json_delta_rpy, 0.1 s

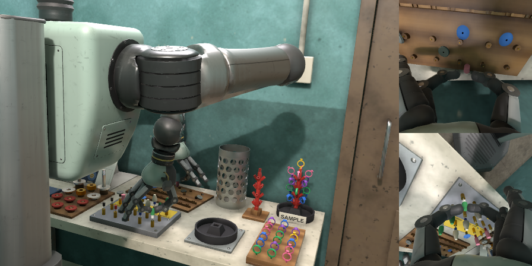R 312 -76 57, -5 15 -99, -70 70 14, 5, tips 0 -13 128, 23 77 145, 0 10 130, -23 78 145. L 641 3 31, 5 -9 -99, 17 98 -8, 19, tips 0 20 129, 23 -102 129, 0 -17 131, -23 -103 129. Base. Camera -531 -540 500, 91 36 -22, 38 -92 5

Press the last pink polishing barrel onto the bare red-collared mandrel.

{"right": {"grip": 0.00, "thumb": {"thumb_x": 0.0, "thumb_y": -1.3, "thumb_z": 0.7}}, "left": {"position": {"x": 0.0, "y": 0.2, "z": -3.4}, "rotation": {"roll": -0.3, "pitch": 0.0, "yaw": -0.2}}}
